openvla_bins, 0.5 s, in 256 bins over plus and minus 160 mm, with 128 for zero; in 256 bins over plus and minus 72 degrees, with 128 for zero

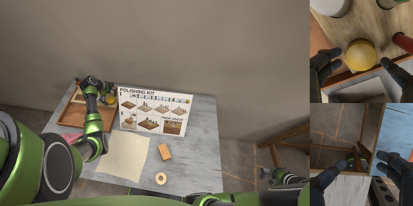R 501 372 623, 11 64 76, 11 75 -65, 53, tips 0 -36 146, 12 34 146, -12 34 146. L -311 -30 982, 1 53 85, 63 -66 40, 68, tips 0 43 145, 12 -42 147, -12 -42 146. Base. Camera 887, 0 -53 -85

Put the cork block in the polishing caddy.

128 128 128 128 128 128 108 128 128 128 128 128 128 128 128 128 118 182 51 125 134 140 140 128 128 128 128 128 128 128 128 128 128 128 128
